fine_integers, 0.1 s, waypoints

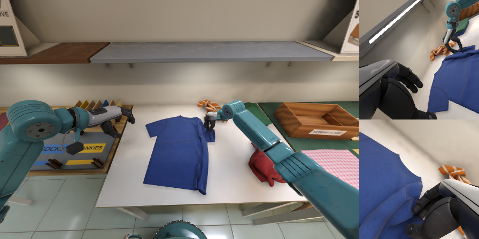R 605 -174 806, -16 15 -98, 98 15 -14, 22, tips 15 28 124, 21 65 125, 4 65 125. L 453 200 995, 21 -15 -96, -78 57 -26, 52, tips 15 -13 125, 21 -81 125, 4 -80 125. Base. Head -1 46. Camera 158 -1 1340, 70 -1 -72, -2 -100 0
60508,-17402,80572,-19140,-22046,-120,2204,1526,2806,12422,2116,6499,12518,413,6523,12513,45329,19969,99462,-13535,26750,-3554,5232,1527,-1318,12450,2084,-8068,12488,408,-8032,12544,0,0,0,-172,8005

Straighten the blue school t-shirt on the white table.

60531,-17434,81159,-19144,-22034,-39,2212,1547,2815,12424,2119,6609,12519,412,6484,12505,45308,19954,99416,-13535,26748,-3553,5337,1531,-1282,12432,2170,-8039,12488,404,-8052,12548,-52,-44,0,-172,8005
